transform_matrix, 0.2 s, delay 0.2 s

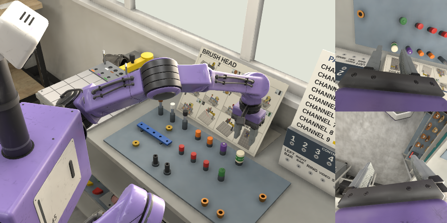R 380 -188 334, 0 0 -100, 0 100 0, 94. L 556 444 182, 0 0 -100, -89 46 0, 44. Base. Camera 496 -511 1001, -16 77 -61, 98 21 0
right matrix: -1.000 -0.002 0.001 0.380 -0.002 1.000 0.000 -0.188 -0.001 0.000 -1.000 0.334; gripper: 0.094
left matrix: -0.455 -0.890 -0.001 0.556 -0.890 0.455 0.002 0.444 -0.001 0.002 -1.000 0.182; gripper: 0.044
base: 0.000 0.000 0.000

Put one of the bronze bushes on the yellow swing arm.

right matrix: -1.000 -0.002 0.001 0.379 -0.002 1.000 0.001 -0.188 -0.001 0.001 -1.000 0.334
left matrix: -0.146 -0.989 0.002 0.600 -0.989 0.146 0.002 0.405 -0.002 -0.002 -1.000 0.122
